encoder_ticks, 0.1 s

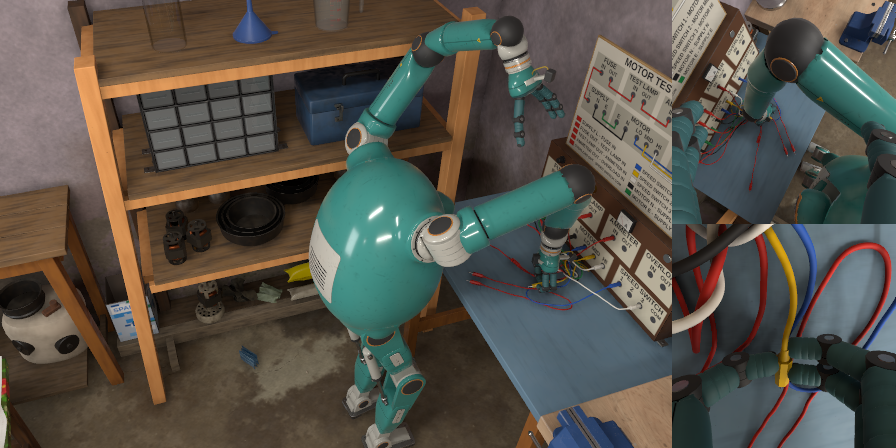R joints 124 40 -147 106 117 -29 166, 433 -202 18, 1 -6 -100, -31 -95 5, 4, tips 0 -12 128, 12 9 130, -12 10 131. L joints 159 31 -75 65 -46 85 -79, 283 -174 612, 26 -46 -85, -93 -34 -11, 126, tips 0 75 145, 12 -74 147, -12 -74 147. Torso joints 477. Base. Camera -621 -1097 1350, 29 70 -66, 92 -38 0
3464,2500,379,3253,3383,1714,3936,4,0,-12,128,12,9,130,-12,10,131,3853,2406,1192,2792,1521,3012,1150,126,0,75,145,12,-74,147,-12,-74,147,477,0,0,2048

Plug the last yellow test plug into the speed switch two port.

3472,2531,403,3267,3350,1686,3860,0,0,2,119,12,-3,123,-12,-4,123,3854,2406,1192,2791,1521,3013,1150,126,0,75,145,12,-74,147,-12,-74,147,477,0,0,2048
